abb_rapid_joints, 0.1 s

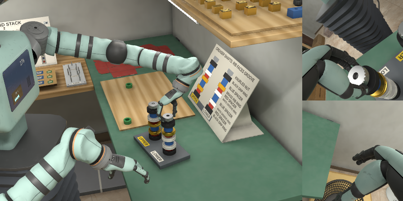R joints 21 52 -15 124 75 -90 78, 440 -222 1057, 0 35 -94, 100 0 0, 81, tips 13 -10 103, 18 89 104, 3 90 105. L joints 68 31 -55 38 149 -134 -76, 511 210 986, 0 0 -100, 82 57 0, 36, tips 13 -13 105, 21 -61 106, 5 -61 106. Torso joints 362. Base. Camera 643 -1045 1765, -13 86 -49, 99 12 -6
T_ROB_R: MoveAbsJ [20.8,51.8,-14.8,124.1,75.1,-89.8,77.7], vmax, fine, tool0;
T_ROB_R: g_MoveTo 80.6;
T_ROB_R: Set_thumb [12.6,-10.3,103.3];
T_ROB_R: Set_index [17.8,89.0,104.3];
T_ROB_R: Set_middle [3.4,89.6,105.3];
T_ROB_L: MoveAbsJ [67.9,31.0,-55.2,38.3,149.4,-134.2,-76.2], vmax, fine, tool0;
T_ROB_L: g_MoveTo 35.6;
T_ROB_L: Set_thumb [13.4,-12.6,104.5];
T_ROB_L: Set_index [21.1,-60.9,106.1];
T_ROB_L: Set_middle [4.8,-60.7,106.2];
Set_torso [361.7];
Set_base [0.0,0.0,0.0];

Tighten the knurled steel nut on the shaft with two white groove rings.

T_ROB_R: MoveAbsJ [20.8,51.8,-14.8,124.3,75.1,-89.9,77.9], vmax, fine, tool0;
T_ROB_L: MoveAbsJ [63.9,36.4,-52.6,47.4,145.5,-121.9,-68.2], vmax, fine, tool0;
T_ROB_L: g_MoveTo 38.3;
T_ROB_L: Set_thumb [13.4,-10.1,104.5];
T_ROB_L: Set_index [21.1,-62.3,106.1];
T_ROB_L: Set_middle [4.9,-62.0,106.2];
